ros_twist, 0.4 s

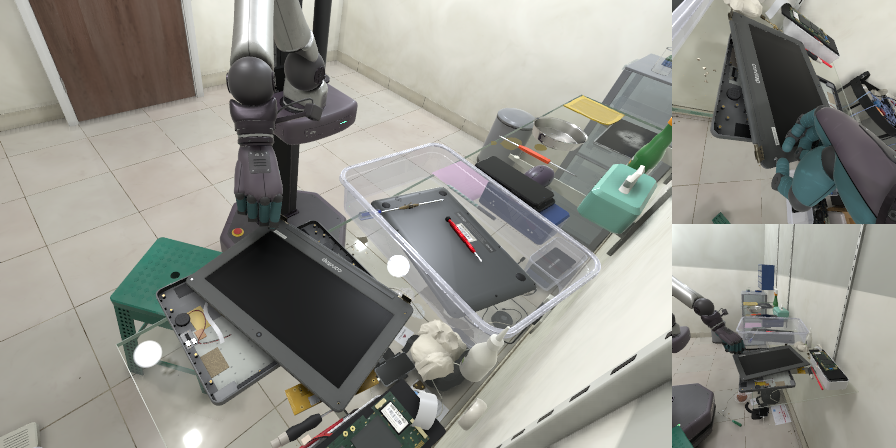R 472 -397 29, 0 -1 -100, 88 -47 1, 1, tips 17 35 107, 19 59 108, 6 43 74, -10 40 66, -21 39 60. Camera 878 -664 503, -48 53 -70, 65 75 12

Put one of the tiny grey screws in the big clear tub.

twist: {linear: {x: 0.001, y: 0.004, z: -0.017}, angular: {x: 0.00, y: 0.00, z: 0.00}}
gripper: {position: 0.002}
thumb: {thumb_x: 0.000, thumb_y: 0.000, thumb_z: 0.000}
index: {index_x: 0.000, index_y: 0.000, index_z: 0.000}
middle: {middle_x: 0.000, middle_y: 0.000, middle_z: 0.000}
ring: {ring_x: 0.000, ring_y: 0.000, ring_z: 0.000}
little: {little_x: 0.000, little_y: 0.000, little_z: 0.000}
